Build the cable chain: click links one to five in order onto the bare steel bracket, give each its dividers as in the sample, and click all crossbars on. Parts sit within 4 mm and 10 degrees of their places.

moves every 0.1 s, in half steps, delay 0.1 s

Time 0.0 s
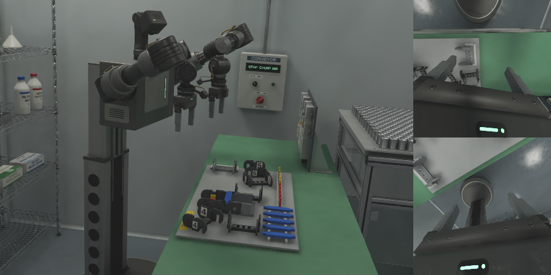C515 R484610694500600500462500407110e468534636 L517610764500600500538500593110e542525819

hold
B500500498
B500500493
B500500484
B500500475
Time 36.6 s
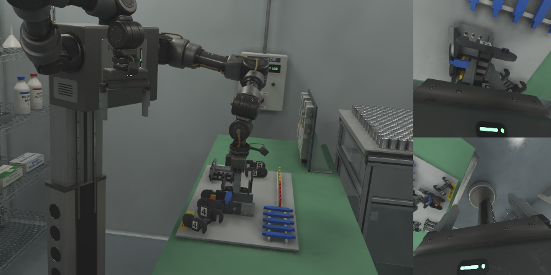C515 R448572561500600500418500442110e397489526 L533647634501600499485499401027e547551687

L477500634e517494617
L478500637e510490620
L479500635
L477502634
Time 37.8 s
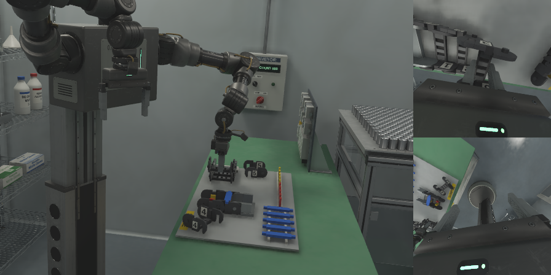C515 R447572561501600500418500442110e397489526 L523654700500600500485500401027e543554749

hold
hold
hold
hold
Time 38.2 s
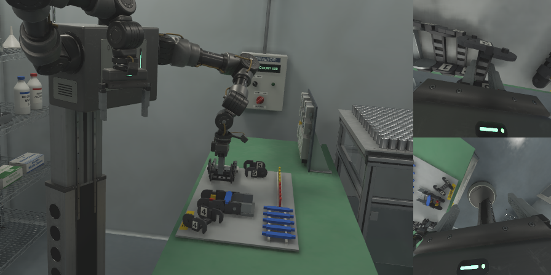C515 R447572561501600500418500442110e397489526 L523655700500600500485500401027e543554749

hold
L502500497500498500500
L504502498
L503504499
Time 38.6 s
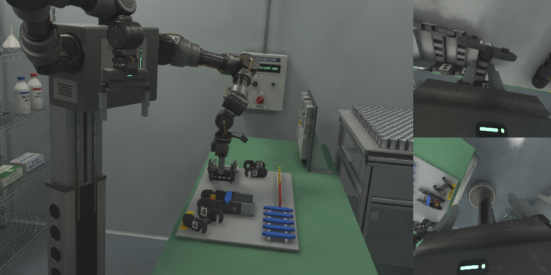C515 R447572561501600500418500442110e397489526 L523655699500600500486500401027e543554749

L502506501
L500514500
L500520500
L498526499
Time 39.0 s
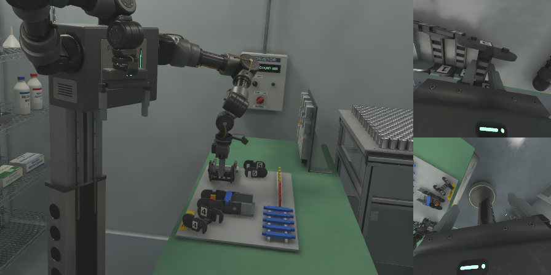C515 R447572561501600500418500442110e397489526 L524657700500600500486500401027e543555748

L500530500e501512491
L500532500
L501532498
L500532500
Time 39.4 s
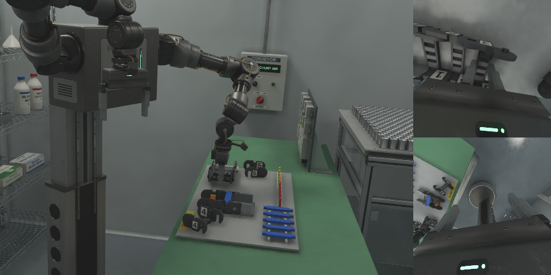C515 R447572561501600500418500442110e397489526 L524664699500600500486500401027e543558747

L500530500
L500522500
L500518500
L500520500499500502500
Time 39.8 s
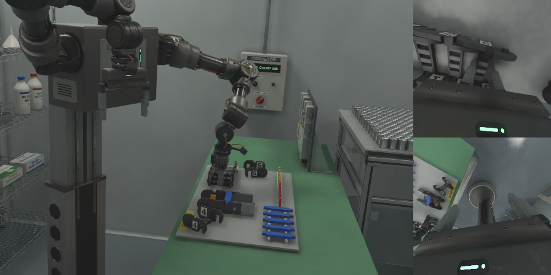C515 R447572561501600500418501442110e397489526 L524667700501600500486500401027e543561746

L500518500
L500512500
L500506500
L500500500
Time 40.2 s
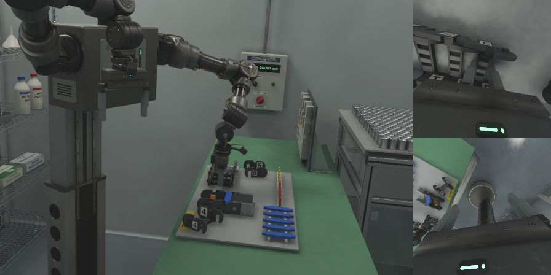C515 R447572561501600500418500442110e397489526 L524667700500600500486500401027e543561746

L500494500
hold
L498494499
hold
